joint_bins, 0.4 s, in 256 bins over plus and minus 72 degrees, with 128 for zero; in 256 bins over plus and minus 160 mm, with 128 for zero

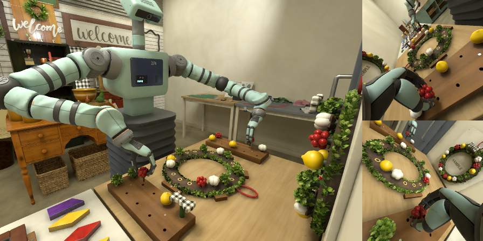R joints 24 73 -49 124 57 -49 41, 376 -239 79, 0 0 -100, 81 58 0, 30, tips 13 18 105, 17 60 105, 3 60 105. L joints 45 58 -49 71 130 -75 -54, 498 304 77, 0 0 -100, -18 98 0, 30, tips 13 -17 104, 18 -60 105, 4 -60 105. Torso joints 329. Base. Camera 824 -509 396, -68 68 -27, 71 71 0

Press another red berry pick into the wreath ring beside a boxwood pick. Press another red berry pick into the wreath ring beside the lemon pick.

138 115 127 145 127 94 157 47 129 129 128 128 127 128 128 127 128 137 126 124 143 119 132 150 46 128 124 126 128 131 127 128 130 128 128 128 128 128
